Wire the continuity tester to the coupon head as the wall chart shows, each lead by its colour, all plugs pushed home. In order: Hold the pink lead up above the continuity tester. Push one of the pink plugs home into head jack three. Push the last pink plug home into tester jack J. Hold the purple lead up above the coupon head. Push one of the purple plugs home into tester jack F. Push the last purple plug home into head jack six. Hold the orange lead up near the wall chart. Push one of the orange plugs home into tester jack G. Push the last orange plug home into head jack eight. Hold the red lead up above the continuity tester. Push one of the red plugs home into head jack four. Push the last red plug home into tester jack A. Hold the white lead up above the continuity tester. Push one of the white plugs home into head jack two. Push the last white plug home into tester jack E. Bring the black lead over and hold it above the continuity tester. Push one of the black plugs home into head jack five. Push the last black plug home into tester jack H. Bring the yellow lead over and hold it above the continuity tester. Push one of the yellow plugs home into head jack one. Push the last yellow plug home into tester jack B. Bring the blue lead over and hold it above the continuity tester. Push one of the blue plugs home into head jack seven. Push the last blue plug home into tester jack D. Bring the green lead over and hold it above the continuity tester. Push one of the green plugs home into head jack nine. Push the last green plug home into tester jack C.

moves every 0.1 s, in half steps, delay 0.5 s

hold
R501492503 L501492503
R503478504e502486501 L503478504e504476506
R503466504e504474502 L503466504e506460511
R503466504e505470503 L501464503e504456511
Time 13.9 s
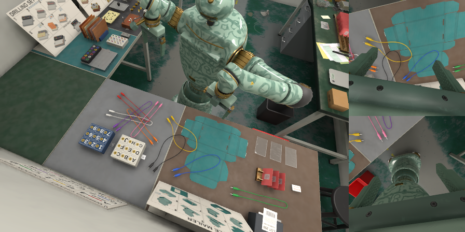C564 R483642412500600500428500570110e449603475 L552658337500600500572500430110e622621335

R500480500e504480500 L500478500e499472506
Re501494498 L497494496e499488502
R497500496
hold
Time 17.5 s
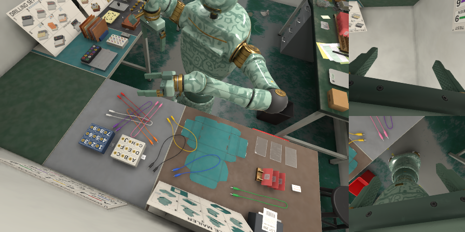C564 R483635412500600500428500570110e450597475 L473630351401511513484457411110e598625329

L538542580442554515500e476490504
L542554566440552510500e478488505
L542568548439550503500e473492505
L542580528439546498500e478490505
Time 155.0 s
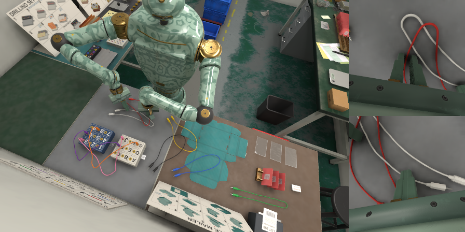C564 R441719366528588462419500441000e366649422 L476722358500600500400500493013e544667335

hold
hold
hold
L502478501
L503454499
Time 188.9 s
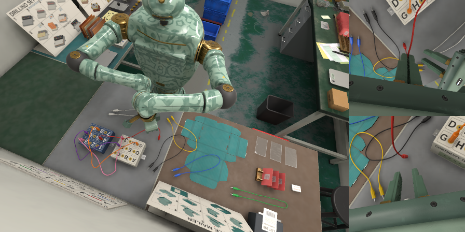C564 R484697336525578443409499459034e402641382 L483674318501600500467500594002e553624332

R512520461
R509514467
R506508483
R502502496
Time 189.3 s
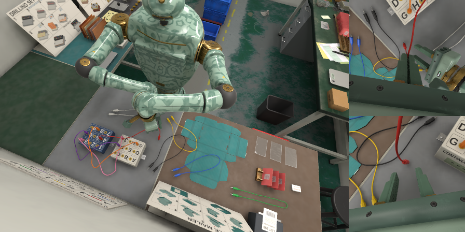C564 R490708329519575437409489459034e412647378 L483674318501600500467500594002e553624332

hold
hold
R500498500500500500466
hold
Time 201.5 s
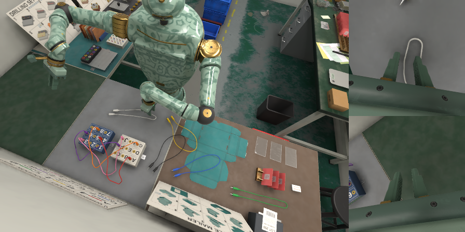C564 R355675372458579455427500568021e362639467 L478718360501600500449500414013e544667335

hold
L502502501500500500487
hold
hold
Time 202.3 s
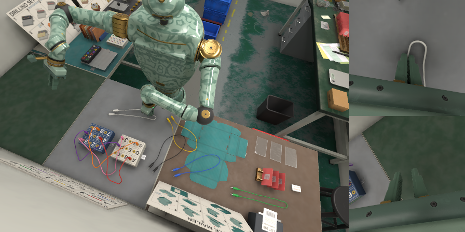C564 R355675372458579454427500568021e362639467 L478722360501600500449500414002e545669336

L491456500497506501500
L475446497490518502500
L456448495486530507500
L439452494482540511500e452444493
L428456493475546515500e448442498
L422456492475548515500e450450503
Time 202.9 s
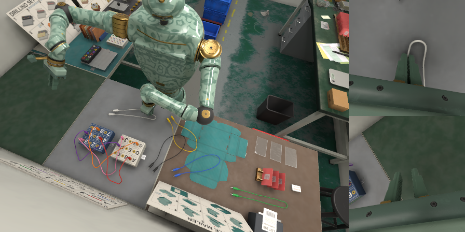C564 R355675372458579455427500568021e362639467 L477717360500600499447499415002e543667335

L422456492475548515500
L422454492475550515500
L421454494476550518500
L420454496476550518500
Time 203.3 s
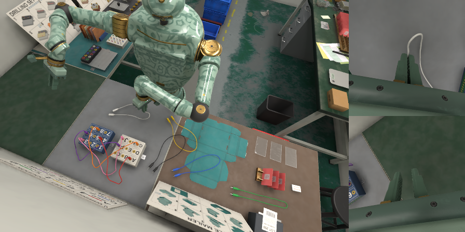C564 R355675372458579455427500568021e361639467 L464707359491599486426483434002e533655334

L420454496474550517500
L420452496475548515500
L422452497477548516500
L428448497477546516500
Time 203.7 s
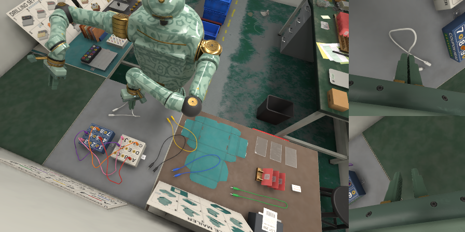C564 R355675372458579455427500568021e362639467 L445696357470592474410464475002e524647335

L436440499480542515500
L452424499486532511500
L468408498490520507500
L485394500494510504500
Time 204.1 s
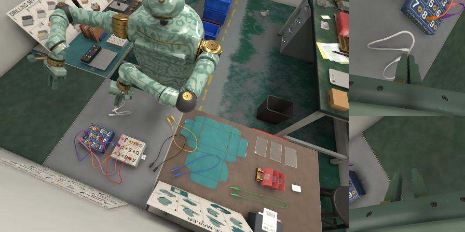C564 R355675372458579455427500568021e362639467 L429687356454584472411455511002e518642338

L496384500
L502380501500502500500
R504498500 L506380501501502498500
R528500493500490500500 L515388496498504495500
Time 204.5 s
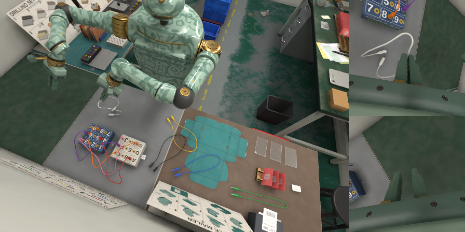C564 R355675372458579455427500568021e361639467 L418668355441577476421452538002e515636339

R555504482500480500500 L524400491496508489500
R586508472500468500500 L538428485494514484500
R607510464500458500500 L549458481494520480500
R620510461500454500500 L562480476494524475500
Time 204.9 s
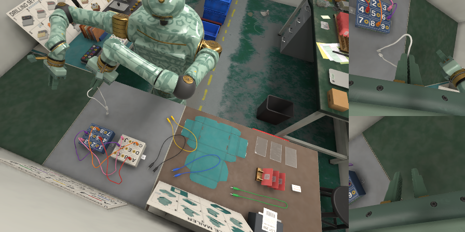C564 R355675372458579455427500568021e361639467 L418645355441577476421452539002e515620343

R622510460501454498500e495484445 L573494470492528470500
R624510461501454498500e496480438 L584500466495534464500
R623510463498452499500e504482429 L592500464496538461500
R623512463498452499500e507484424 L596500461498542462500
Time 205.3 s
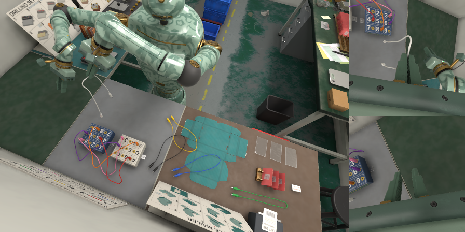C564 R372677366469579446413500550021e361638462 L426629352448583479421463549002e519608346

R625510464499452497500 L596498465500542462500
R625512464501452498500 L589500466501540465500
R623510463500452500500 L579502468504536469500
R623510465498452499500 L568516472506530474500
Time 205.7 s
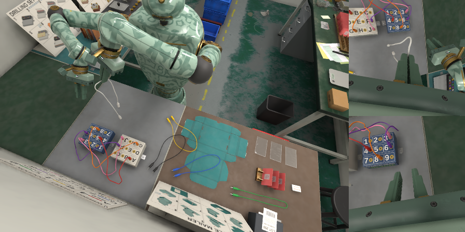C564 R399679357489579440402499517021e360634448 L443628345466593487430484569002e529603345

R624512467499452497500 L557534478505524480500
R622514466499454497500 L543552483503520484500
R614518469498456499500 L530560488503514488500
R588536477498466499500 L519550493502508492500
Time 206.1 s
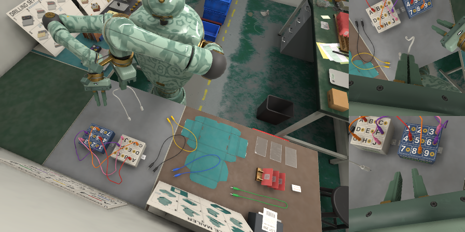C564 R426682349510579440402499482021e364632429 L462628338487599495451498587002e537597346

R560552484498476499500 L510534498
R532556493 L502522501500502500500
R512548499500496500500 L499512502
R502528501500498500500 L499504502
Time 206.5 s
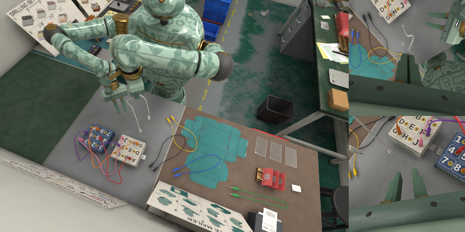C564 R452686342530579447413500450021e373633409 L472639334499600500465500594002e542600343

R499508502
hold
L502500501
hold
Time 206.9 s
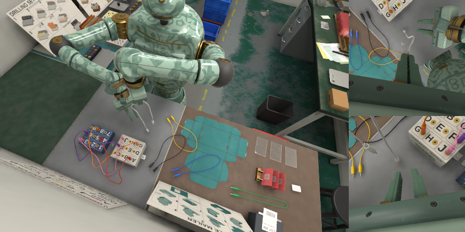C564 R460698340536579451419500441021e378640402 L473645334500600500467500594002e543603341

hold
hold
hold
hold
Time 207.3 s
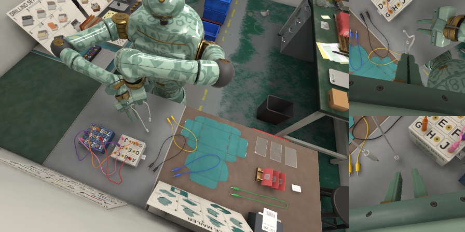C564 R460698340536579450419500441021e377641402 L473645334500600500467500594002e543603341

hold
hold
hold
hold
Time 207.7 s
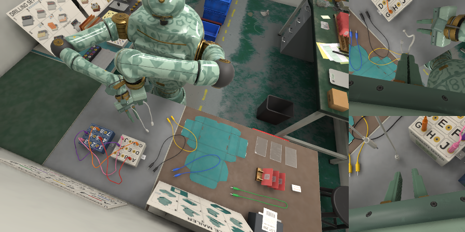C564 R460698340536579450419500441021e377641402 L473645334500600500467500594002e543603341

hold
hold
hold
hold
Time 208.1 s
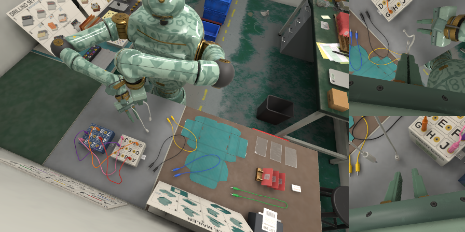C564 R460698340536579450419500441021e377641402 L473645334500600500467500594002e543603341

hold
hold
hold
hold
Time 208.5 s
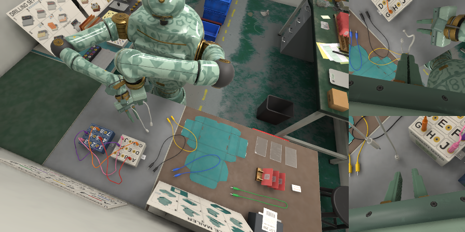C564 R460698340536579450419500441021e377641402 L473645334500600500467500594002e543603341

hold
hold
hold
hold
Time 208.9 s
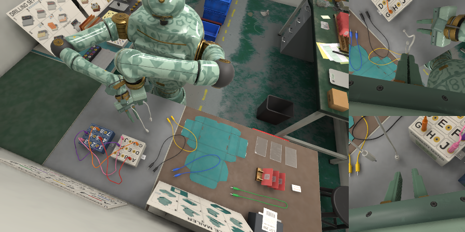C564 R460698340536579450419500441021e377641402 L473645334500600500467500594002e543603341

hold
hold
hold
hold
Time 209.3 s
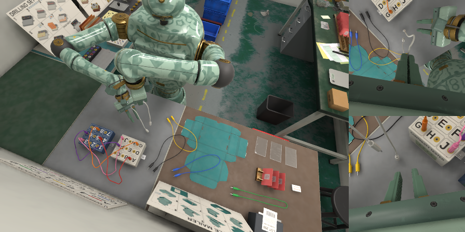C564 R460698340536579450419500441021e377641402 L473645334500600500467500594002e543603341

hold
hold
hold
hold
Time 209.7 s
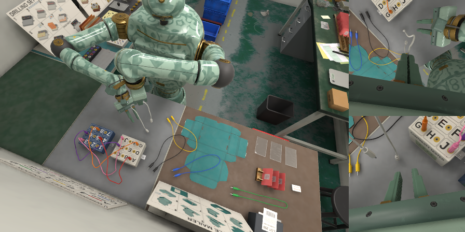C564 R460698340536579450419500441021e377641402 L473645334500600500467500594002e543603341

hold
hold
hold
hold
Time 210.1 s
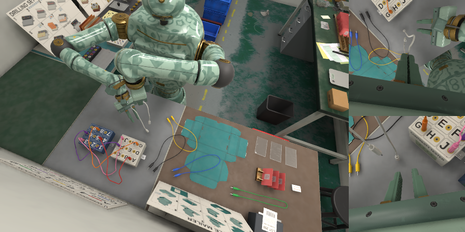C564 R460698340536579450419500441021e377641402 L473645334500600500467500594002e543603341

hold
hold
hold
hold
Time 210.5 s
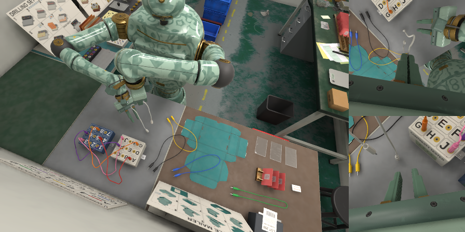C564 R460698340536579450419500441021e377641402 L473645334500600500467500594002e543603341

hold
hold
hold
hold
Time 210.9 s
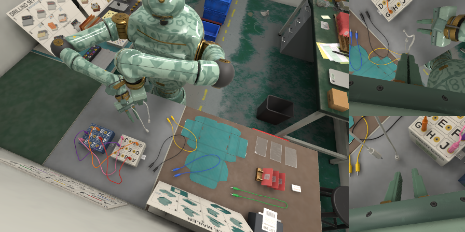C564 R460698340536579450419500441021e377641402 L473645334500600500467500594002e543603341

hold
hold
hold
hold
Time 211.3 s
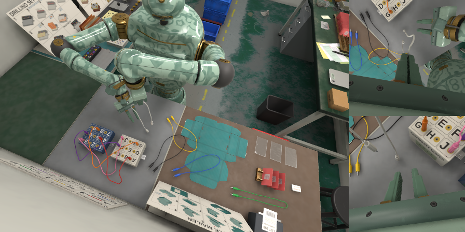C564 R460698340536579450419500441021e377641402 L473645334500600500467500594002e543603341

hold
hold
R515510492502500496513
R532522479504500491500
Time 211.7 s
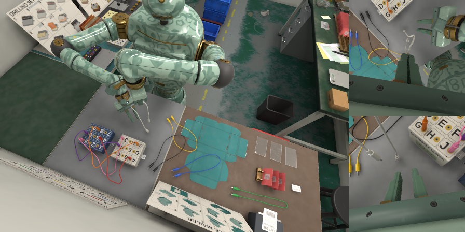C564 R460698340536579450419500441021e377641402 L473645334500600500467500594002e543603341

R547534471506500487500
R553540467507500486500
R548540469505500489500
R536536475503500493500
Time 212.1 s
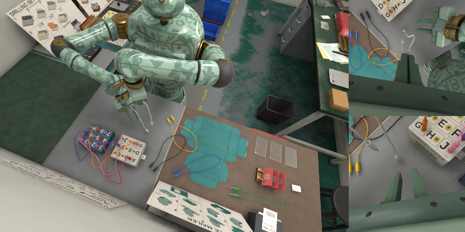C564 R462699339538579451419502441034e378642401 L473645334500600500467500594002e543603341

R525532481
R518526486
R509514491
hold
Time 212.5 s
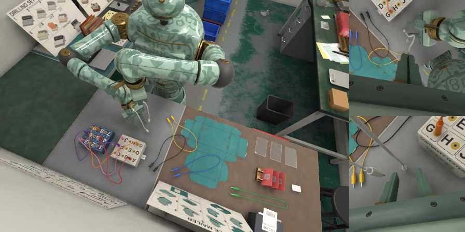C564 R472708332545577455420512441034e386650394 L473645334500600500467500594002e543603341

hold
hold
hold
hold
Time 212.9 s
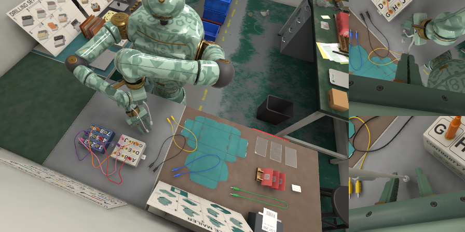C564 R475713329546577455420513441034e390654391 L473645334500600500467500594002e543603341

hold
hold
hold
hold
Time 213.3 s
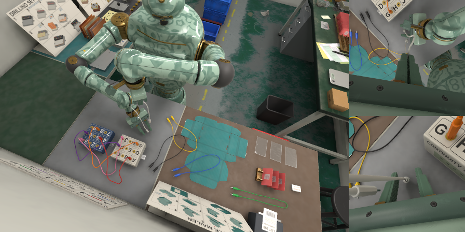C564 R475713329546577455420513441034e390654391 L473645334500600500467500594002e543603341

R501498503500500500466
hold
hold
R500500500
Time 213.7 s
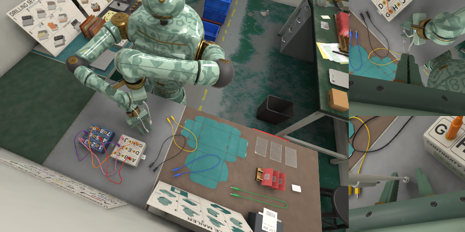C564 R475713329546577455420513441034e390654391 L473645334500600500467500594002e543603341

hold
hold
hold
R500496500 L499496502
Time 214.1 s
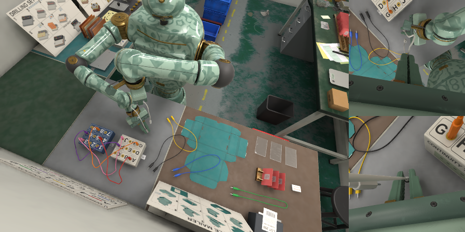C564 R475712329546577455420513441010e390654391 L473645334500600500467500594002e543603341

R496478500500502500500 L499480502
R484458501499506502500 L499462502
R460444506501512503500 L493450501
R438440506503518504500 L485444500
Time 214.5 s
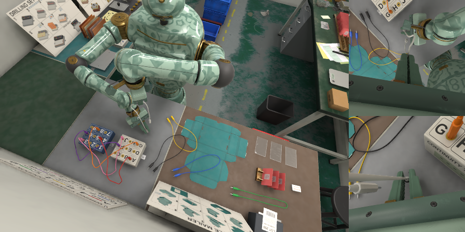C564 R475712329546577455420513441010e390654391 L473645334500600500467500594002e543603341

R422438506503522504500 L472444498
R417438508502524505500 L464446496
R417438508502524505500 L460454497
R418440506504524506500 L457462498
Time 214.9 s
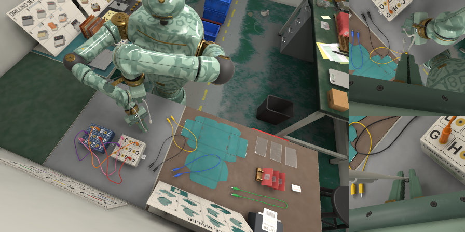C564 R469703329542578453416512447010e387648393 L472636333500600500467500594002e542599344

R415448498504526506500 L456478495
R413458488504526506500 L456494495
R413472475504526506500 L457514493
R412484461502524505500 L460534495
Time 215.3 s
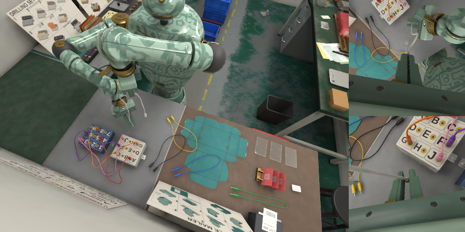C564 R451690331530579447408510462010e378639402 L464625332500600500467500594002e531593351

R413492450502526505500 L468560494
R413498446502526505500 L476582495
R412500443501526507500 L487596499
R414502447501524507500 L496598500
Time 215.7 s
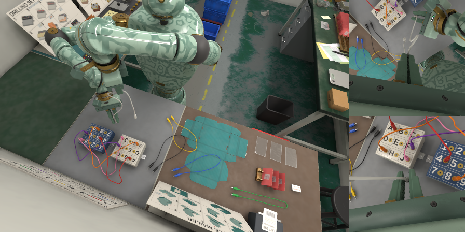C564 R432682327517582445402507481010e373632409 L455626331500600500467500594002e519594356

R428510455502520505500 L499594502
R445526467500516504500 L501582503e512552466
R469546481500510504500 L502560501
R488560492 L502540501
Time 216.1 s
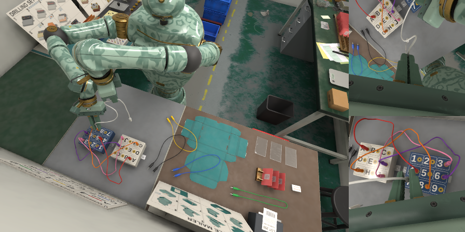C564 R415682316505583445400504497010e374631408 L450642330500600500467500594002e517603350

R498556499 L502526501
R501546503 L501518503
R503526504
L502502501
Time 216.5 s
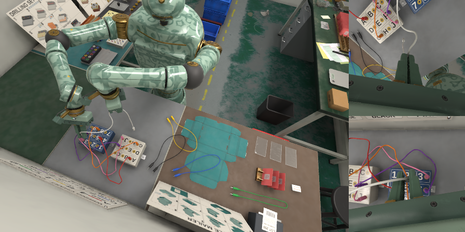C564 R403689308496584446400501510010e376634405 L450661330500600500467500594002e520613343

R501500503
hold
hold
R500498500
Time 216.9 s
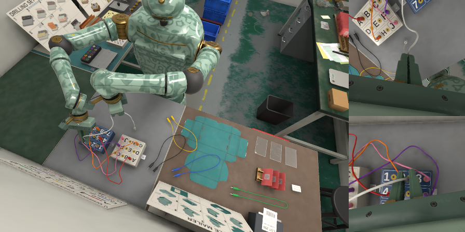C564 R403698309496584446400501510010e376639404 L450664330500600500467500594002e521615342

R500500500
R502508496
R501514494
R500516496
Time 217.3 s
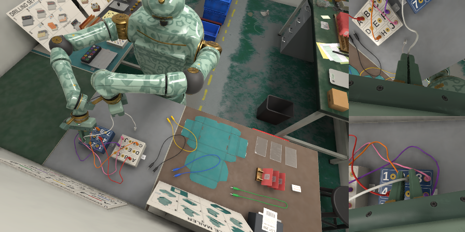C564 R403698309496584446400501510010e376639404 L450664330500600500467500594002e521615342

R500516500498500499500
R502514501
R502510501
R502508501
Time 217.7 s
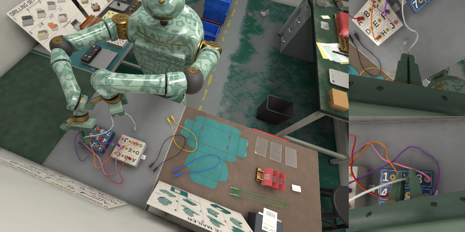C564 R403700308496584446400501510010e376640403 L450664330500600500467500594002e521615342

L500500500
hold
hold
R500508500
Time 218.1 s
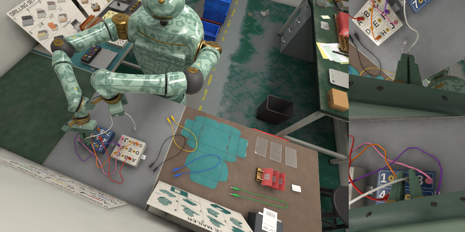C564 R403702308496583445400501510010e376642403 L450664330500600500467500594002e521615342

R500514500
R500514500
R501518503
R502522501
